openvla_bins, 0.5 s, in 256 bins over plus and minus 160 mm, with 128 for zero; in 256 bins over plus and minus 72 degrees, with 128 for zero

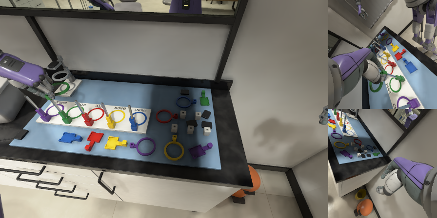R 403 43 352, 0 66 75, -45 -67 58, 17, tips 15 24 124, 15 69 125, 7 43 74, -10 40 66. L -370 -43 480, 2 49 87, -99 -9 8, 2, tips 15 -34 124, 16 -59 125, 6 -44 63, -10 -43 56. Base. Head 6 49. Camera 497, 0 -66 -75

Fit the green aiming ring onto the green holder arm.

128 128 128 128 128 128 45 128 128 128 128 128 128 128 128 128 128 128 128 128 131 131 128 128 128 0 129 128 128 128 128 128 128 127 128 128 127 128 128 128 128 128 128
